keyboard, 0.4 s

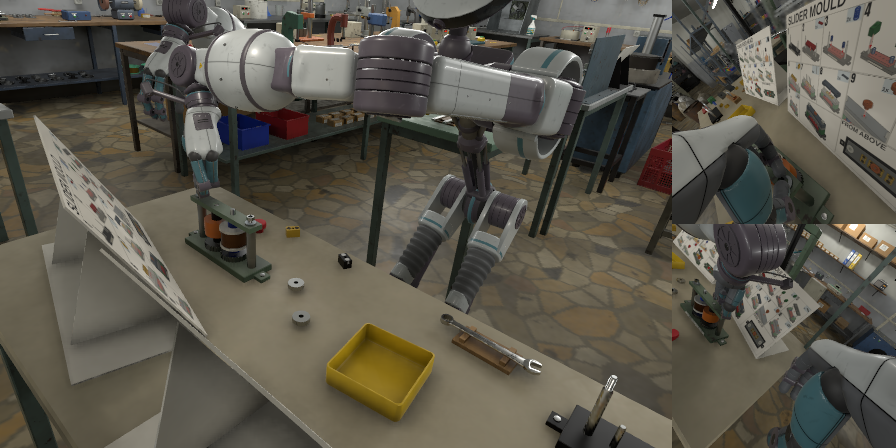R -396 310 1142, 0 100 0, -37 0 -93, 51, tips 21 22 153, 30 93 155, 6 94 154. L -247 400 856, -1 100 1, -42 -2 91, 0, tips 24 -44 132, 27 -71 135, 9 -56 78. Base. Camera 514, 3 47 88, 100 -7 0

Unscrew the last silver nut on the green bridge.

R> x1 L> a1 w2 q27 thumb 0 3 1 index -1 -2 1 middle 0 1 4
